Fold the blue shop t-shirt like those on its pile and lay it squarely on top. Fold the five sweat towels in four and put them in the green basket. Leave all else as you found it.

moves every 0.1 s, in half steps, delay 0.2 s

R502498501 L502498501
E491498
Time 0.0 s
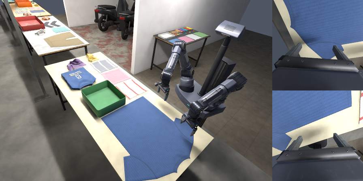C540 R576725507500600500460500592110e606627568 L610725418500600500460500591110e672627446

E467493
E434486
E401479
R501500503 E376473
E364470
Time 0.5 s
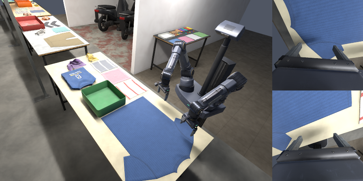C540 R576725507500600500460500592110e606627568 L610725417500600500460500591110e672627446

E369472
E389476
E421483
hold
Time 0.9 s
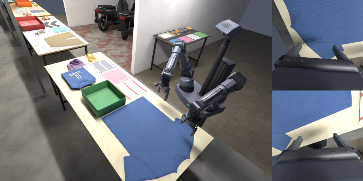C540 R576725507500600500460500592110e606627568 L610725417500600500460500591110e672627446

hold
hold
hold
hold
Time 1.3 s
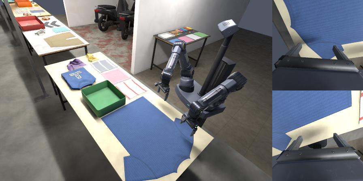C540 R576725507500600500460500592110e606627568 L610725417500600500460500591110e672627446

hold
hold
R488496535
R473492569
R467490585 L501498504
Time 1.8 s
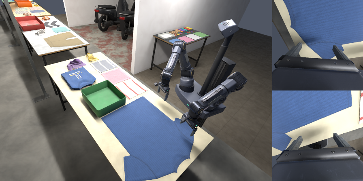C540 R575725508500600500460500591110e606627568 L610725417500600500460500591110e672627446

R468490587
R467492585
R467492583
R467492583
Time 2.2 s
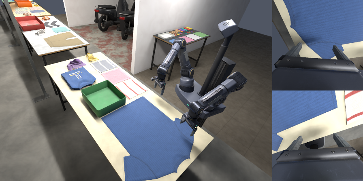C540 R568723525500600500460500592110e608625578 L610725418500600500460500591110e672627446

R469492583
R467490585
R467490583
R467490583
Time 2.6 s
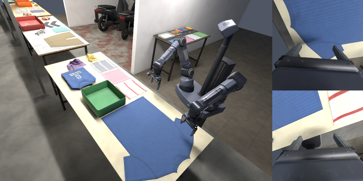C540 R561722542500600500460500592110e610624587 L610725418500600500460500591110e672627446

R467492583
R467492583
R471492576
R483494547
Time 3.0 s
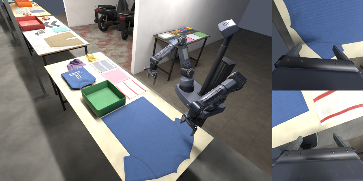C540 R553720560500600500460500592110e613624594 L610725418500600500460500591110e672627446

hold
R501498502
hold
hold
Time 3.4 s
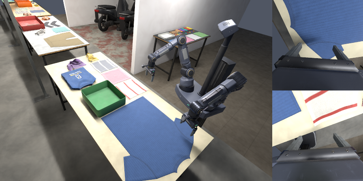C540 R550720568500600500460500592110e613624596 L610725418500600500460500591110e672627446

B500498500
B501493501
B502488502
B503483503
B503478504
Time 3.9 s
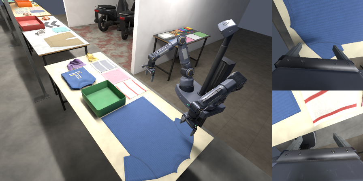C540 R549719569500600500460500592110e612624597 L610725418500600500460500591110e671627447

R501500502498500501500 B504473505
B504469505
B505464506
B506459507
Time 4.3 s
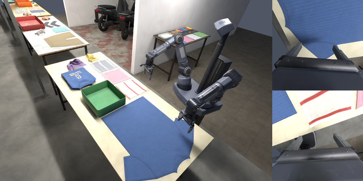C540 R544719575500600500459500591110e607624604 L606725425500600500458500591110e667627455

B507455508
B507452508
B508448509
R502498501 B508444510
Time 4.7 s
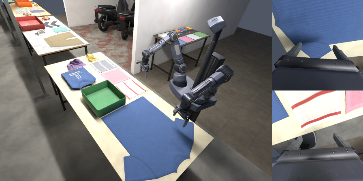C540 R535720585500600500457500590110e597624617 L600725436500600500457500590110e660627469

B509440511
B509437510
B510435511
B510433512
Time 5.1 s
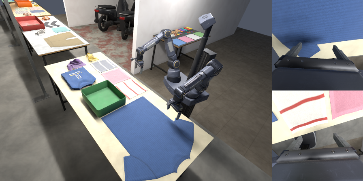C540 R520719602500600500454500589110e582624635 L589725456500600500454500589110e649627488

B510430512
B510428512
B511427512
B511427513
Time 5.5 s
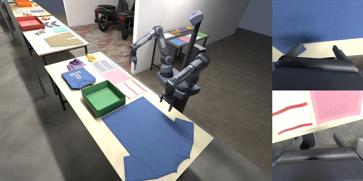C540 R502719621500600500451500587110e563624655 L577725477500600500451500587110e635627511

B512424513
B512424513
B511425513
B511426513
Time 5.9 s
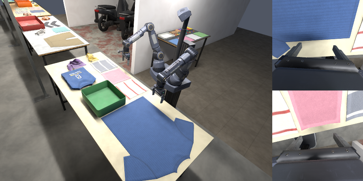C540 R482719641500600500448500585110e541624678 L562725500500600500448500585110e619627537

B511426513
B511426513
B511428512
B511428512
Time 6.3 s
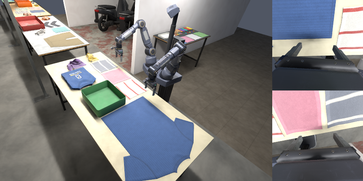C540 R460719661500600500445500583110e518624700 L546725523500600500445500583110e602627562

B511429512
B510433512
B509435511
B509439510
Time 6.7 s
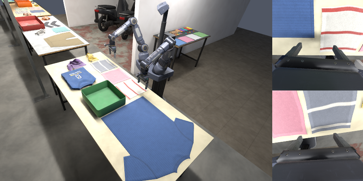C540 R439720679500600499442501581110e496624719 L529725544500600500442500581110e584627585

B509440510
B508444510
B508448509
B507452508
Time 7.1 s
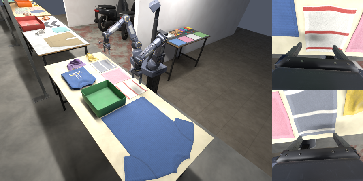C540 R420719694500600499439500579110e475624737 L515725562500600500439500579110e568627605

B507456508
B506460507
B505464506
B504469505
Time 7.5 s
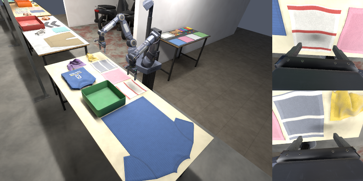C540 R405720705500600499437501578110e459624749 L503725576500600500437500578110e555627620

B504473505
B503477504
B502482503
B502488502
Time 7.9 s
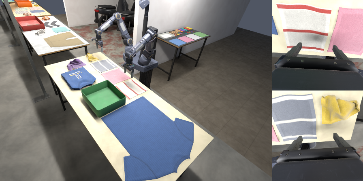C540 R395719713500600499436501577110e448624757 L495725585500600500436500577110e546627629

B501493501
hold
hold
hold
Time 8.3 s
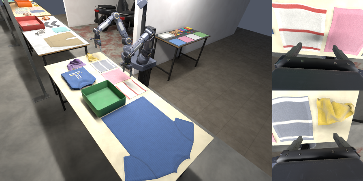C540 R390720716500600499435501576110e444624761 L491725589500600500435500576110e543627633

hold
hold
E504500
E523502
E554504
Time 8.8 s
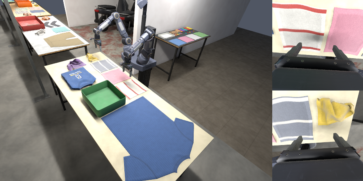C540 R391720716500600500435500576110e444624761 L491725589500600500435500576110e543627633

E587507
E610508
E617509
E605508
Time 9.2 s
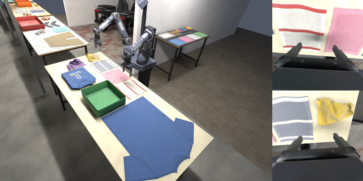C540 R391720716500600500435500576110e444624761 L491725589500600500435500576110e543627633

E577506
hold
hold
hold
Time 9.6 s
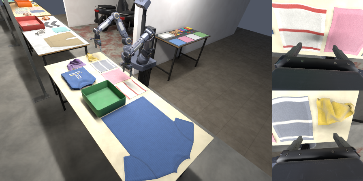C540 R391720716500600500435500576110e444624761 L491725589500600500435500576110e543627633

hold
hold
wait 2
B500501500
B499505500
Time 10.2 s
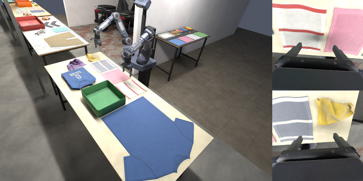C540 R391720716500600500435500576110e444624761 L491725589500600500435500576110e543627633

B499510500
B498516500
B497522500
B496527500
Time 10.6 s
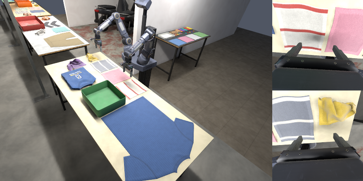C540 R392720714500600499435501576110e445624759 L493725587500600500435500576110e544627632

B496532500
B496537500
B495542500
B494546501
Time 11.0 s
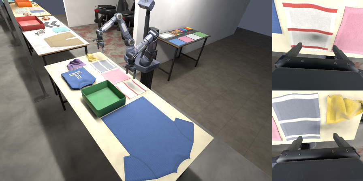C540 R402720706500600499435501576110e453624752 L502725579500600500435500576110e552627625

B493551501
B493555500
B493558500
B492561500
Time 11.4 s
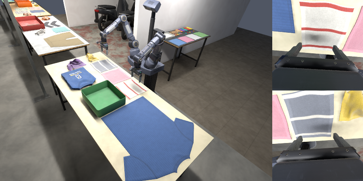C540 R417720691500600499435501576110e468624738 L518725564500600500435500576110e567627611

B492566500
B492568500
B491570501
B491571501
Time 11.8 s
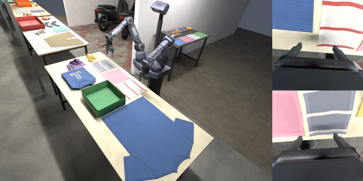C540 R437720673500600499435501576110e487624721 L538724546500600500435500576110e586627594

B491573500
B491575500
B490575500
B490575501
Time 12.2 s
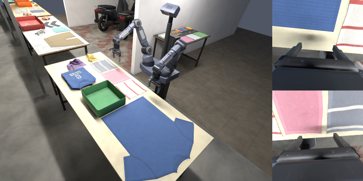C540 R460720652500600500435500576110e510624700 L561725525500600500435500576110e609627573

B490576501
B491576500
B491573500
B491572500
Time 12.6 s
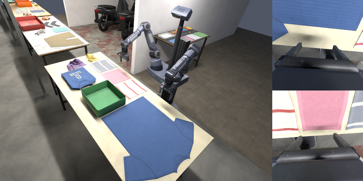C540 R484719630500600499435500576110e534624678 L585725503500600500435500576110e633627551

B491570500
B491569500
B492565501
B492562501
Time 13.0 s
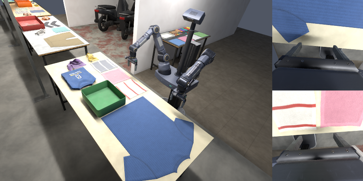C540 R507720609500600500435500576110e557624657 L608725482500600500435500576110e656627530

B493559500
B493555500
B493553500
B494547500
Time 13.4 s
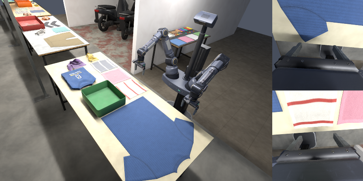C540 R524719593500600500435500576110e577624639 L626725466500600500435500576110e676627512

B495544500
B495539500
B496534501
B497528501
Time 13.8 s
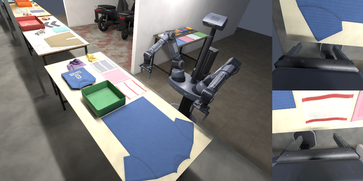C540 R541719577500600500435500576110e593624624 L643725451500600500435500576110e692627498

B497522500
B497517499
B498512500
B499507500
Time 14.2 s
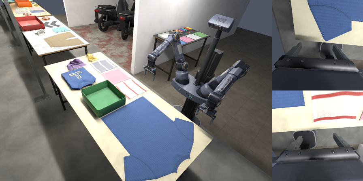C540 R550719569500600500435500576110e602624616 L651725443500600500435500576110e702627489

hold
hold
hold
hold
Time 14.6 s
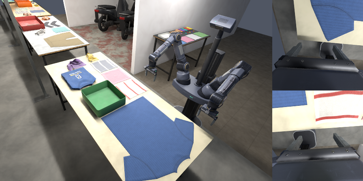C540 R552719568500600500435500576110e605624614 L653725442500600500435500576110e704627487

hold
R496508489500486500495 L498506506500514500495
R491518477500472500489 L492514509500530500489
R488522471500464500500 L491518511500536500500
R489522473500464500490 L491518511500536500484
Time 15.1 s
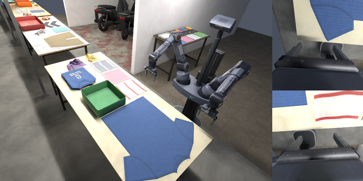C540 R551720567500600499432500573110e604625613 L653725442500600500438500578110e704627487

R489520473500464500500 L491516514500536500500
R489522473500466500495 L491516514500536500487
R489520473499466502500 L491516514500536500500
R489522473499464502494 L490518512500536500495
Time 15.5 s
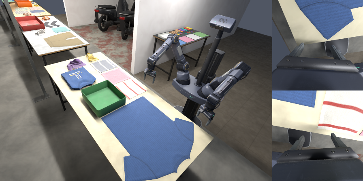C540 R549725561501600500415501553093e598628608 L651729444500600500460500592094e703629485

R489520473500464500500 L491518511499534502500
R488522471500466500495 L491518511499536502494
R489520473499466502500 L493516512500536500500
R489520473499464502494 L491516511500536500495
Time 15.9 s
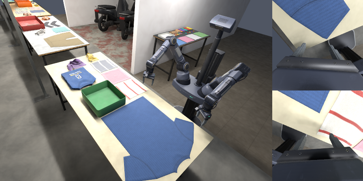C540 R546729556500600500405500533082e593632604 L649733446500600500483500598083e702630483

R489520473500466500500 L490516512500536500500
R489522473500466500495 L493518512500534500494
R489522473500466500500 L493518512500534500500
R488520474500466503494 L491516511500534500495
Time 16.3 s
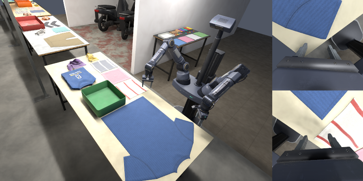C540 R543734549500600500400500504071e588636600 L646737449500600500513500599072e700631481

R489520473499464502500 L490516512500536500500
R489520473500464500495 L491516511500536500494
R489520473500466500500 L491516514500536500500
R489520473499466502494 L491516511500534500495
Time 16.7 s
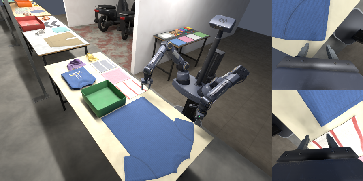C540 R541739543500600500402500482060e583641596 L644740450500600500535500594061e699633479

R488520474499466502500 L491516511502534501500
R489522473500466500495 L493518512502536501494
R489522473500466500500 L493518512499536502500
R489520475500468500500 L490516512499534502500
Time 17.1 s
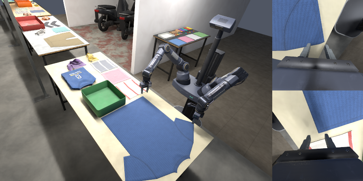C540 R538744536500600500411500454049e579647592 L642745453500600500561499580050e697636477

R494510485499480502500 L494508508500520500500
hold
R502498501
R502498501500500500500
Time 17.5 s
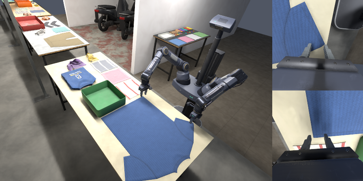C540 R536748531500600500423500436044e576652588 L640748455500600500577500564044e696638475

hold
hold
hold
L503498503
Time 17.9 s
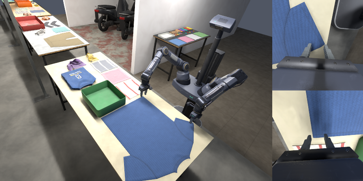C540 R536748531500600500423500436044e576652588 L640748455500600500577500564044e696638475

R503496503
hold
R502498501
L502498501
hold
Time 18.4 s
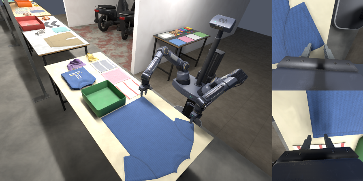C540 R536748531500600500423500436044e576652588 L640748455500600500577500564044e696637475

R499506502 L503506500
R499518502 L503518497
R497528500 L502528494
R497530500 L502532491
R497524500 L502524494
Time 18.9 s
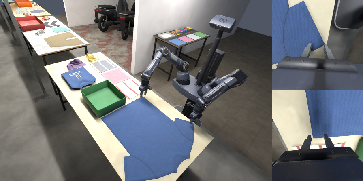C540 R536750531500600500423500436044e575653588 L640750455500600500577500564044e695638474

L501510498
hold
R502498501
L502498501
